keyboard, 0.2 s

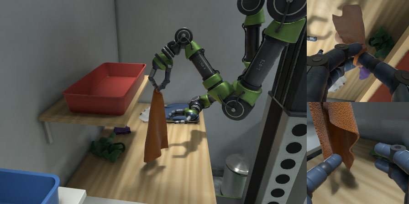R 115 587 1010, -89 8 -45, -46 -3 89, 44, tips 0 -30 145, 12 30 146, -12 30 146. L 22 338 874, -16 99 2, -97 -16 -20, 0, tips 0 8 144, 12 -3 146, -12 -7 147. Base. Camera 806, 0 43 90, 100 0 0

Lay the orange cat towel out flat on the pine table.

R> d7 f14 s14 i1 e2 l2 x7 thumb 0 3 0 index 0 -3 0 middle 0 -3 0
